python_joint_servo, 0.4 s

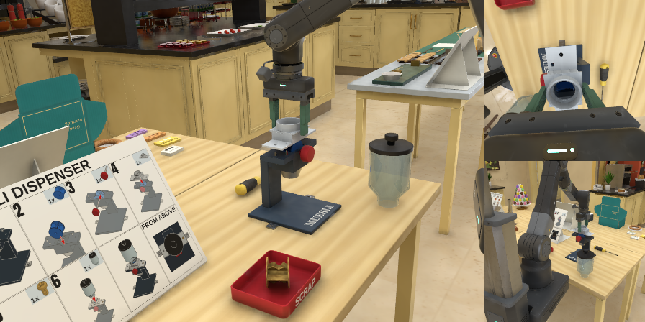R joints -3 40 81 0 59 -72, 584 -41 983, 0 0 -100, 96 -27 0, 67. Torso joints 489. Base. Camera 281 1008 1325, 35 -86 -36, -93 -36 -6
arm.servo_j([-0.048, 0.690, 1.415, -0.005, 1.034, -1.251])
arm.gripper.move(0.067)
torso.move(0.489)
base.move(0.000, 0.000, 0.000)

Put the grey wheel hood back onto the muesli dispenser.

arm.servo_j([-0.049, 0.704, 1.422, -0.005, 1.014, -1.250])
arm.gripper.move(0.057)
